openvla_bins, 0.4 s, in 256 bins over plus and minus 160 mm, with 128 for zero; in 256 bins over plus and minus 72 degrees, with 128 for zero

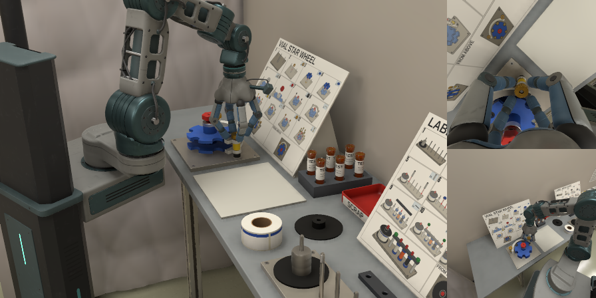R 35 -47 1611, 4 92 40, -96 15 -25, 39, tips 0 -29 157, 29 0 157, 0 29 157, -29 0 157. Base. Camera 687, -4 -92 -40

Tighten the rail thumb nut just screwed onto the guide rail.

128 128 128 128 115 122 62 128 128 128 128 128 128 128 128 128 128 128 128 128 128 128
